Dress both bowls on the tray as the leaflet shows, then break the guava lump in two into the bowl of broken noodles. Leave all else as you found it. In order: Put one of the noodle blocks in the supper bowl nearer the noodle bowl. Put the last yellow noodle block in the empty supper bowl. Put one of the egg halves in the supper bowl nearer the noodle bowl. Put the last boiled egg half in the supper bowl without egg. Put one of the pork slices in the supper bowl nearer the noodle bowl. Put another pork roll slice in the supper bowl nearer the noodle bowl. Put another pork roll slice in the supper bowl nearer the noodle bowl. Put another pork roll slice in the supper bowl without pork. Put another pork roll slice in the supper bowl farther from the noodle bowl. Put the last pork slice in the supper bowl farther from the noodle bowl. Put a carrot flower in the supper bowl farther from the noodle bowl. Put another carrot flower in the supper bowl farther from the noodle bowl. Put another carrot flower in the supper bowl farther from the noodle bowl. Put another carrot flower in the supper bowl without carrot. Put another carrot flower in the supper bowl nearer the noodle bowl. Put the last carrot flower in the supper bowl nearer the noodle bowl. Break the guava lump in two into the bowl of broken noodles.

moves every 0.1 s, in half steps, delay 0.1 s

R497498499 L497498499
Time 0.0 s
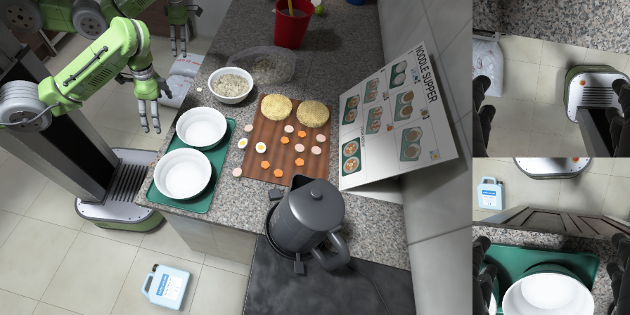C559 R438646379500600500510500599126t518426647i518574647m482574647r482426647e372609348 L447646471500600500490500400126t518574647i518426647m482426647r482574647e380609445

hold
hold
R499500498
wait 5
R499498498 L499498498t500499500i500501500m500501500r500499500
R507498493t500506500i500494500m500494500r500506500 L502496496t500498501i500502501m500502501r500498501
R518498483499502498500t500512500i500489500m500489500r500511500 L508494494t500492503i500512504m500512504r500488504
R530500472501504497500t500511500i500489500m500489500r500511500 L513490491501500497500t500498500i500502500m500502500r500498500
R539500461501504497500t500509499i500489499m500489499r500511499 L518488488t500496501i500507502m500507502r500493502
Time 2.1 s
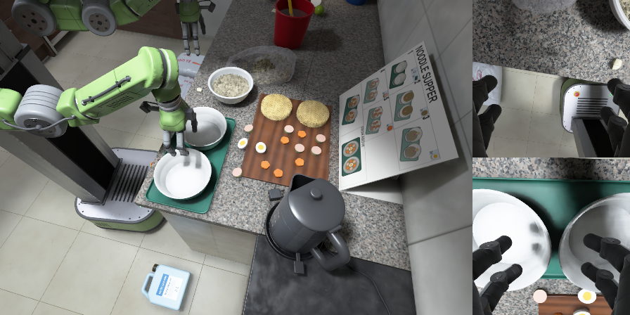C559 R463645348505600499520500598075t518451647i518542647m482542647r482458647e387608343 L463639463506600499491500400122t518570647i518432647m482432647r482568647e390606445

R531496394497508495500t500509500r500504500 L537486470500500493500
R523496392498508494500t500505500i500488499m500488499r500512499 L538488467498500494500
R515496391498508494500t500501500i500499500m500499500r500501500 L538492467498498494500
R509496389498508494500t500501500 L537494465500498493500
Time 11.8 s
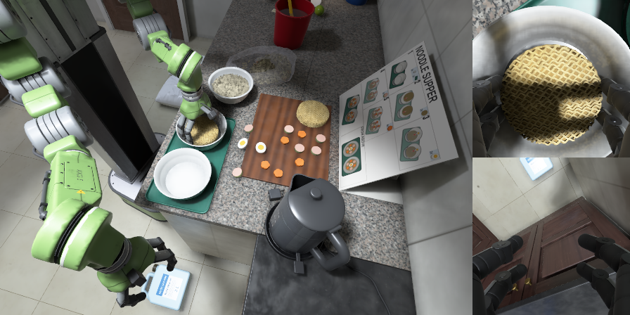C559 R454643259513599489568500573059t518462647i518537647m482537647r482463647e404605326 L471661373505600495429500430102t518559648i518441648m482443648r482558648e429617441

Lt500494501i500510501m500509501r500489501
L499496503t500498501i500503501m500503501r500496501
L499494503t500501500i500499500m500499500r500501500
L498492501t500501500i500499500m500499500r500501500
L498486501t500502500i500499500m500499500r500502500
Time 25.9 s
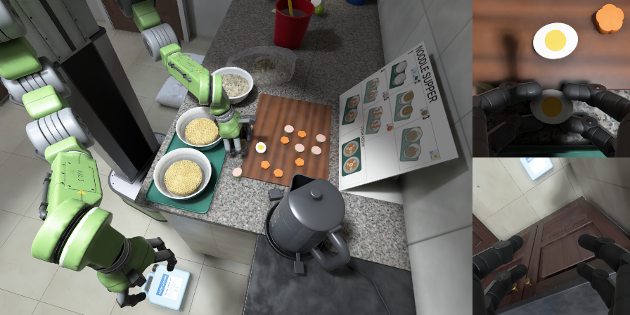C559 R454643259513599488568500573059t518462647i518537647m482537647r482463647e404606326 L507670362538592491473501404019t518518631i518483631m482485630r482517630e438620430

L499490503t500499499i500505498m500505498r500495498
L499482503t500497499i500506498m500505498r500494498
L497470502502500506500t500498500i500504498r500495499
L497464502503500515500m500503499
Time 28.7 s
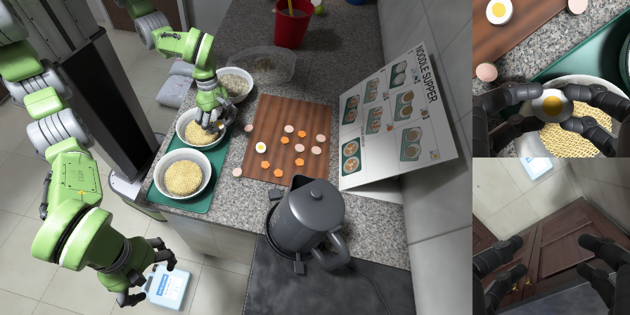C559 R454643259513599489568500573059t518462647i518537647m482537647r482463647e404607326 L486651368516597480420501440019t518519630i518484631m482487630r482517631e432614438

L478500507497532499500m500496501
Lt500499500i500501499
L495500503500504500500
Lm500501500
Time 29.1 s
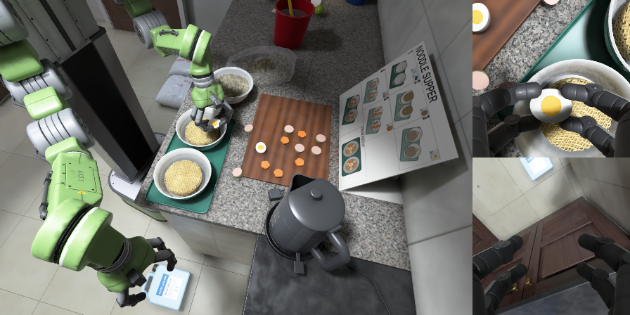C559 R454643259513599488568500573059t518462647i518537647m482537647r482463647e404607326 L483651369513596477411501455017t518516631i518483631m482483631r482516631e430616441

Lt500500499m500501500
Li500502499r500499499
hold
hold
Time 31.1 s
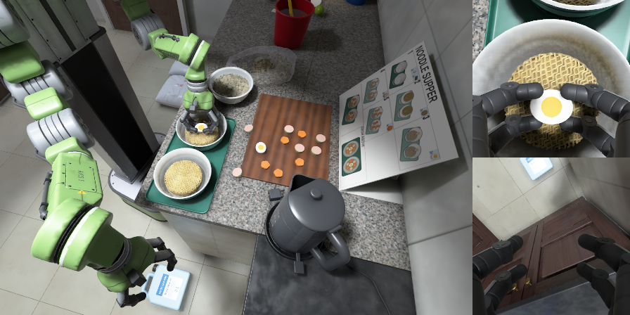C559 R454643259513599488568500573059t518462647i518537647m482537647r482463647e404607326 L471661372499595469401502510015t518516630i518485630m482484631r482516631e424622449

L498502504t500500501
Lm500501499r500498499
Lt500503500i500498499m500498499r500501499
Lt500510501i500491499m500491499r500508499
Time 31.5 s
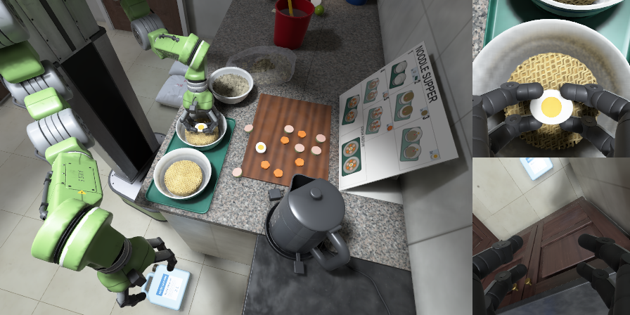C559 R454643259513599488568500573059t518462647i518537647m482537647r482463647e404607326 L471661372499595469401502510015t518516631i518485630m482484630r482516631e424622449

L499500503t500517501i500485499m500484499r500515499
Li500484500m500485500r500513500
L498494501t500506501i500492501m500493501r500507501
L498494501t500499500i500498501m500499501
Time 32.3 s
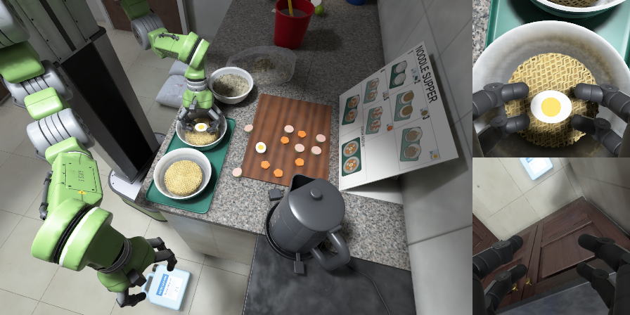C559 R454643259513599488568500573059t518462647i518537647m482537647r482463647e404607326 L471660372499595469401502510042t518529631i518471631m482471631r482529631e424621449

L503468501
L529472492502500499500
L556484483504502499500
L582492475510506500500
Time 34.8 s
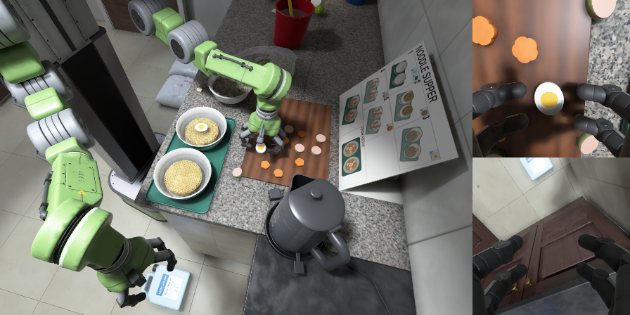C559 R454643259513599489568500573059t518462647i518537647m482537647r482463647e404607326 L521663357498600491404500527047t518532631i518468631m482468631r482532631e464608413

L501492497465500509500
L498494497464500510500
L498492497464500510500
L498494497464500510500
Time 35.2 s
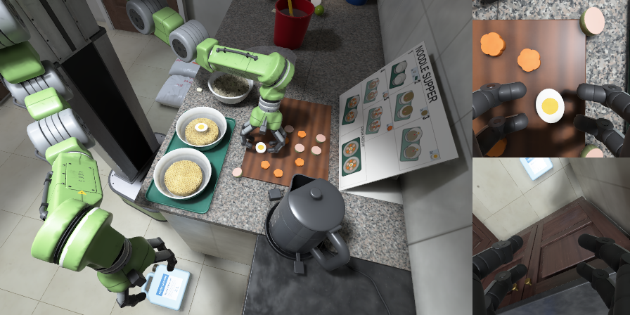C559 R454643259513599489568500573059t518462647i518537647m482537647r482463647e404607326 L520662355491595469404500527047t518532631i518468631m482468631r482532631e464611420

L498494497465500509500
L499494496470500509500
L499496498476500507500
L499498498480500506500
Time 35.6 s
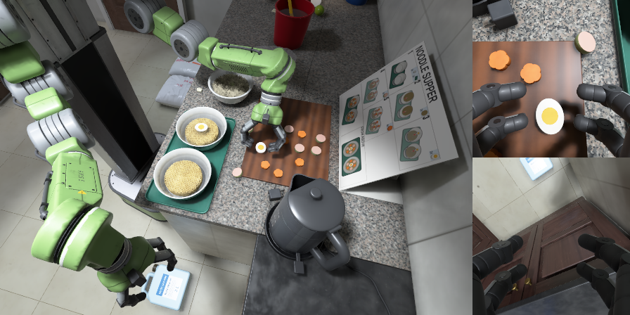C559 R454643259513599488568500573059t518462647i518537647m482537647r482463647e404607326 L520660353485584447404500527047t518532631i518468631m482468631r482532631e463615426

L497498499485500503500
L498498501491500501500
hold
L499498503498500501500
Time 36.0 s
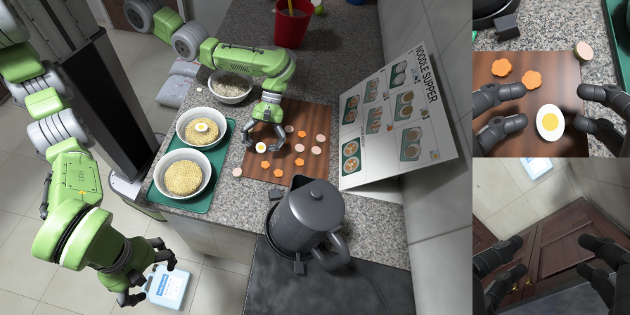C559 R454643259513599488568500573059t518462647i518537647m482537647r482463647e404607326 L520660352483577438404500527047t518532631i518468631m482468631r482532631e463617428

hold
hold
L498514501t500498500i500503500m500503500r500497500e502492499
Re500494500 L498528501t500492500i500508500m500508500r500491500e502500499
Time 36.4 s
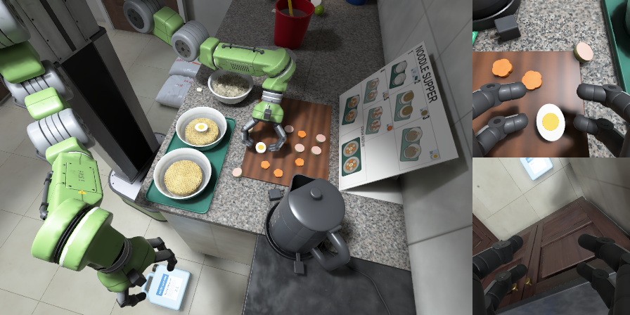C559 R454643259513599488568500573059t518462647i518537647m482537647r482463647e404607326 L520660352483576438404500527047t518532631i518468631m482468631r482532631e463617428

L498530501t500489500i500512500m500512500r500488500
L498522501t500494500i500505500m500505500r500495500
L498510501t500498500i500505500m500505500r500495500
Lt500499500i500503500m500499500r500500499
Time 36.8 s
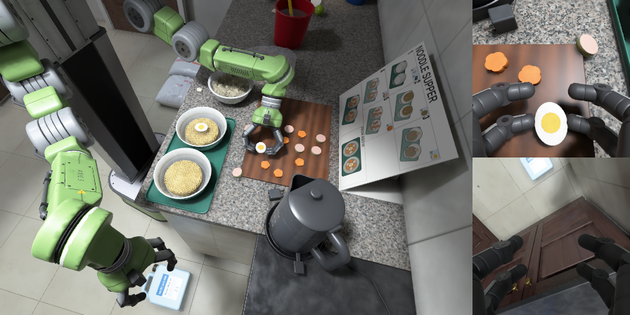C559 R454643259513599488568500573059t518462647i518537647m482537647r482463647e404606326 L520665352483576438404500527029t518522631i518477631m482476631r482524631e463617428

Lt500499500
Lt500497500r500501500
Lt500501499i500502499m500504499r500496499
Lt500499498i500505498m500508497r500492498
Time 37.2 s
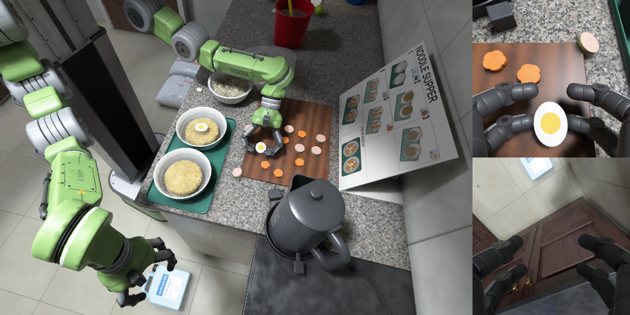C559 R454643259513599488568500573059t518462647i518537647m482537647r482463647e404606326 L520666352483577438404500527026t518522631i518480631m482475631r482524630e463617428

L497488502t500499499i500505498
L494478499500498500500t500498499m500507498
L484464494500494500500
L473458489500490500500
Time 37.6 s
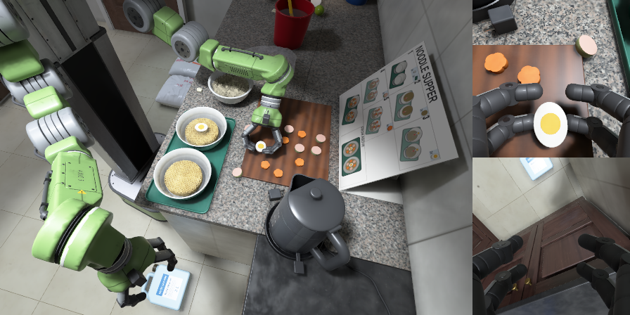C559 R454643259513599488568500573059t518462647i518537647m482537647r482463647e404606326 L519664352483577438404500526020t518520629i518484629m482478630r482522630e462617428

L465458485500482500500
L459464482500472500500
L451468478500466500500
L447474476498464501500
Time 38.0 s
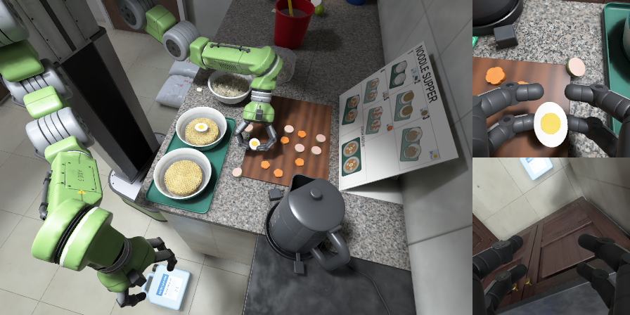C559 R454643259513599488568500573059t518462647i518537647m482537647r482463647e404606326 L514657349490577437401500517019t518520629i518485629m482478631r482522630e454618430

L446478474498464501500
L444482475500464500500
L444486475500464500500
L441492475498464501500
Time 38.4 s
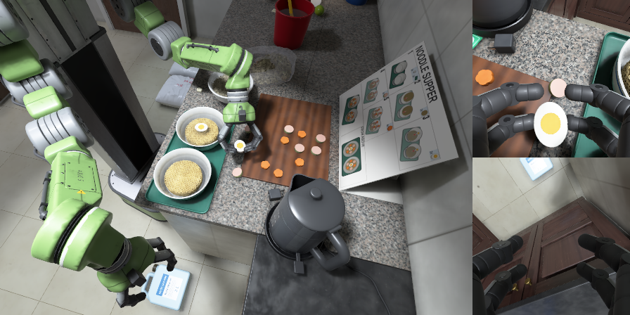C559 R454643259513599489568500573059t518462647i518537647m482537647r482463647e404606326 L503651343509577437401500487019t518520629i518485629m482478631r482522630e441620434

L441496475497462499500
L441498475499462498500
L440498476500464500500
L443498476500464500500
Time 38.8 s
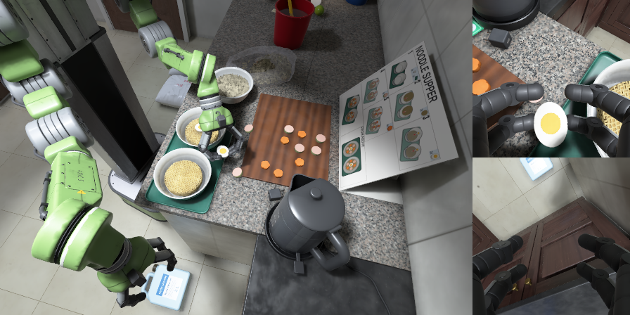C559 R454643259513599488568500573059t518462647i518537647m482537647r482463647e404606326 L491650338526576441408500460019t518520629i518485629m482478631r482522630e433621437

L443500476500462500500
L441502477500462500500
L441504477498464501500
L444508478498464501500
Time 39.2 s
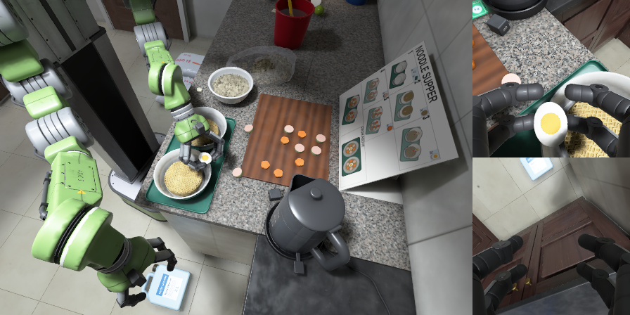C559 R454643259513599488568500573059t518462647i518537647m482537647r482463647e404606326 L479650333541577450422500437019t518520629i518485629m482478631r482522630e429620435

L446516478500466500500
L450522481500472500500
L458526485500482500500
L469528490
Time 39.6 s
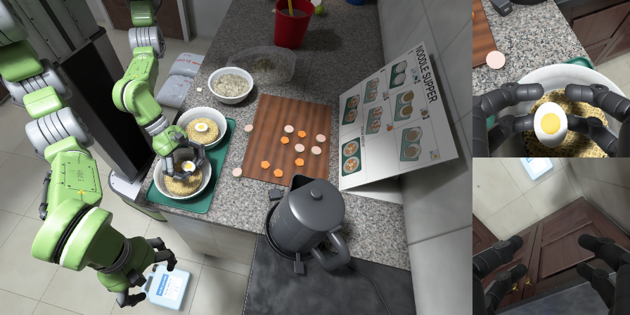C559 R454643259513599488568500573059t518462647i518537647m482537647r482463647e404606326 L468654328551576461439500421019t518520629i518485629m482478631r482522630e426619428

L482522495498498501500
L493516500
hold
hold
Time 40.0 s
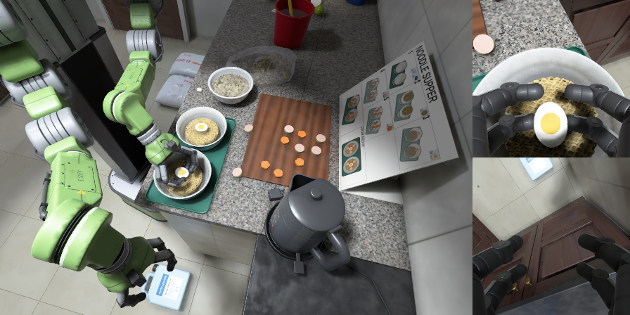C559 R454643259513599488568500573059t518462647i518537647m482537647r482463647e404606326 L464659326553576463442500418019t518520629i518485629m482478631r482522630e425620426

hold
hold
Lt500501500i500499500m500505498r500495498
L499496503t500505501i500493501m500499499r500501499
Lt500510502i500486502m500493500r500507500
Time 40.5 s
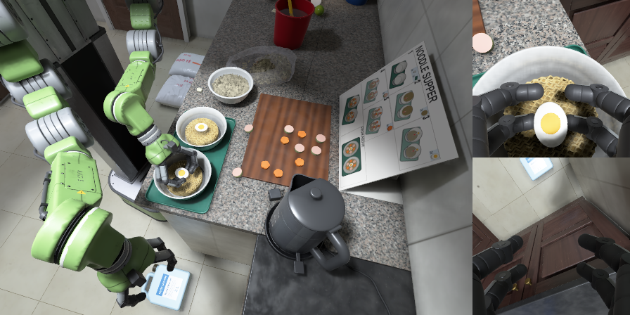C559 R454643259513599488568500573059t518462647i518537647m482537647r482463647e404606326 L464659326553576462442500419019t518520629i518485629m482478631r482522630e425620426

L499496503t500511503i500485502m500491500r500509500
L499496503m500492500r500509501
L498492501t500503501r500505500
L498488501m500498500r500502500
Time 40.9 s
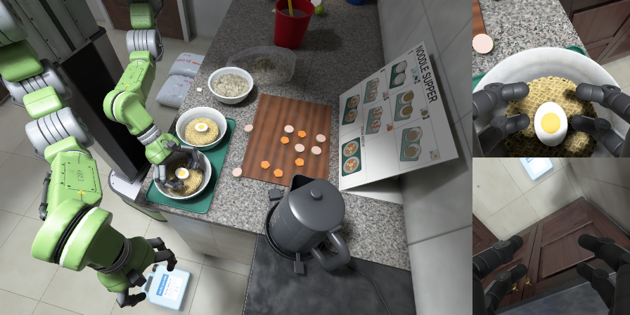C559 R454643259513599488568500573059t518462647i518537647m482537647r482463647e404606326 L464658326552576462442500419045t518531632i518470631m482469631r482531631e425620426

L499482503t500500499
L499476503
L505470504t500500499
L533474513
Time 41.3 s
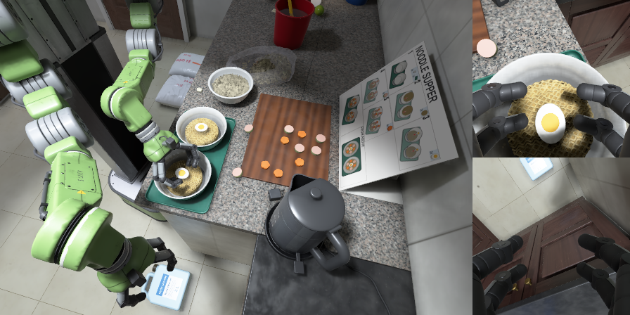C559 R454643259513599488568500573059t518462647i518537647m482537647r482463647e404606326 L464654326552576462442500419047t518532631i518469631m482468630r482532630e425619426

L566482522501502502500
L594492530501508502500
L607494536501512502500
L613496537501512502500
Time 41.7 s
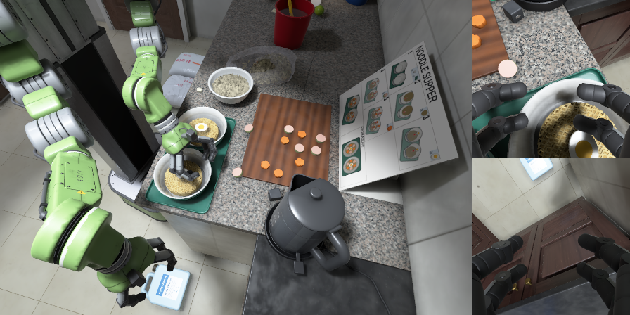C559 R454643259513599489568500573059t518462647i518537647m482537647r482463647e404606326 L479651330550577461439500421047t518532631i518469631m482468630r482532630e428619428

L613496537503512501500
L613498537503514501500
L613498537501514502500
L613498537502514503500
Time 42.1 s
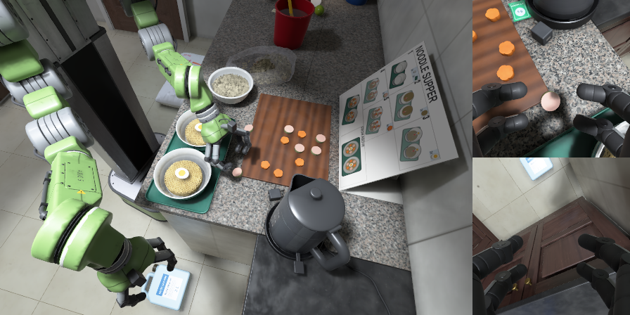C559 R454643259513599488568500573059t518462647i518537647m482537647r482463647e404606326 L503651337545579458431500427047t518532631i518469631m482468630r482532630e435618429

L613498537503512501500
L613498537503512501500
L611502538501514502500
L610504536501514502500
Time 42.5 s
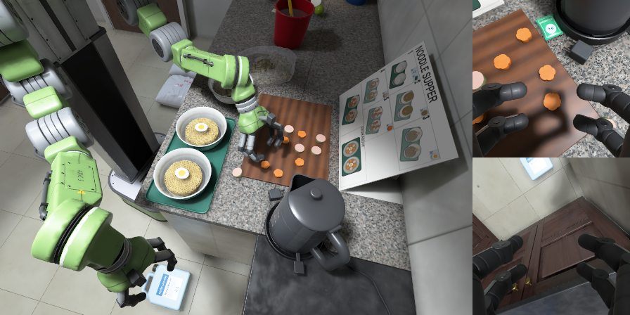C559 R454643259513599488568500573059t518462647i518537647m482537647r482463647e404606326 L527651344539580455425500434047t518532631i518469631m482468630r482532630e446616426

L610510536503512501500
L600518533503512501500
L588524529503510501500
L565528524
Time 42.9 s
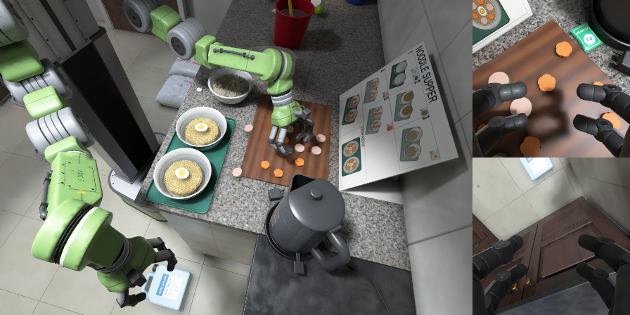C559 R454643259513599488568500573059t518462647i518537647m482537647r482463647e404606326 L549655351533582453419500442047t518532631i518469631m482468630r482532630e462612423

L543528517499502498500
L521526510
L508518504
hold
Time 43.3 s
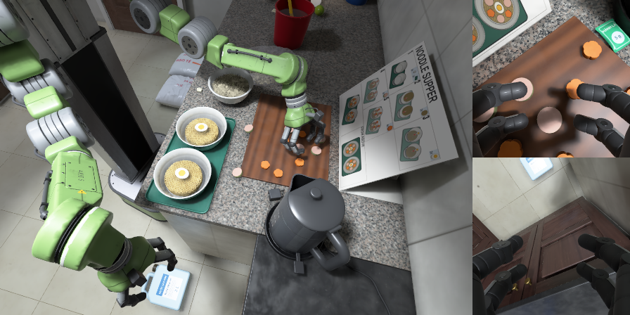C559 R454643259513599488568500573059t518462647i518537647m482537647r482463647e404606326 L557660354532582452418500443047t518532631i518469631m482468630r482532630e470610423

L498502501
hold
hold
L497514502t500498500i500503500m500503500r500497500
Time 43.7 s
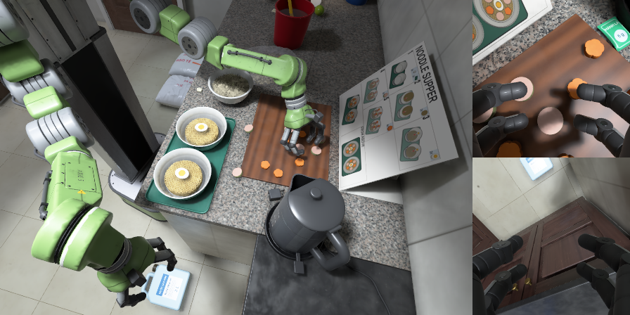C559 R454643259513599488568500573059t518462647i518537647m482537647r482463647e404606326 L558661354533582452418500443047t518532631i518469631m482468630r482532630e470610423

L497528502t500493500i500509500m500508500r500492500
L497532502t500489500i500511500m500511500r500489500
L499520503500500500500t500495500i500505500m500505500r500495500
Lt500498500i500505500m500505500r500495500
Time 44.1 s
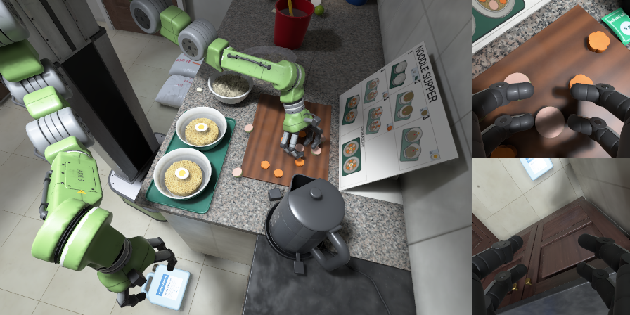C559 R454643259513599488568500573059t518462647i518537647m482537647r482463647e404606326 L557666354533582452418500443030t518524631i518477631m482476631r482524631e470612423

L499502503t500499500m500500501r500500501
Lm500500501r500499500
Lt500497500i500501500m500499500r500501500
Lt500500499i500503499m500503499r500497499
Lt500499498i500506497m500507497r500493497
